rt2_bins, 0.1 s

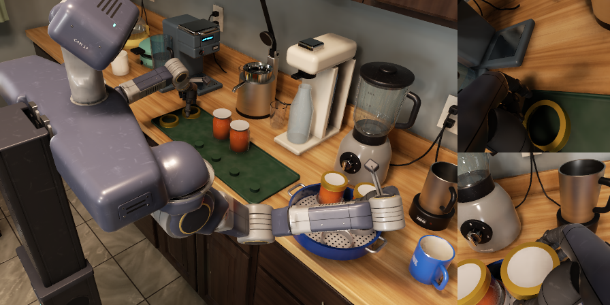R 606 -306 113, 19 68 -70, 96 -27 0, 64, tips 15 6 124, 21 83 125, 4 86 125, -13 83 121, -27 82 109. L 587 482 36, 0 0 -100, -77 -64 0, 61, tips 15 5 125, 15 -98 126, 6 -43 74, -10 -40 66, -21 -39 59. Base. Camera -192 -668 841, 52 61 -60, 77 -64 2

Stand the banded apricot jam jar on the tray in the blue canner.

0 128 128 124 128 128 128 126 128 128 128 128 128 128 128 128 128 128 128 128 128 128 128 128 128 124 128 128 128 94 128 128 128 128 128 128 128 128 128 128 128 128 128 128 128 128 128 128
